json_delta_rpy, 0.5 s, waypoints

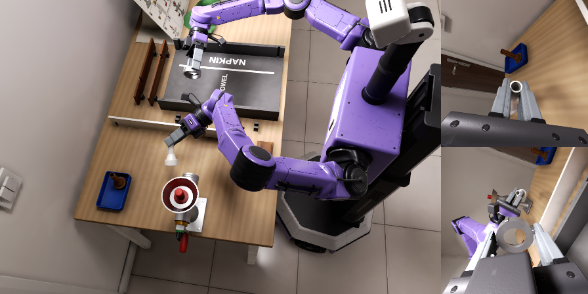R 622 -23 190, -17 97 -17, 46 -8 -89, 64. L 612 231 136, 64 66 -41, -6 -48 -87, 17. Base. Camera 237 639 1156, 19 -39 -90, -95 -32 -6

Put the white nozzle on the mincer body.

{"right": {"position": {"x": -0.1, "y": 0.3, "z": 0.1}, "grip": 0.40}, "left": {"position": {"x": -73.7, "y": -6.1, "z": 1.6}, "rotation": {"roll": 19.2, "pitch": 12.9, "yaw": -5.3}, "grip": 0.00}}
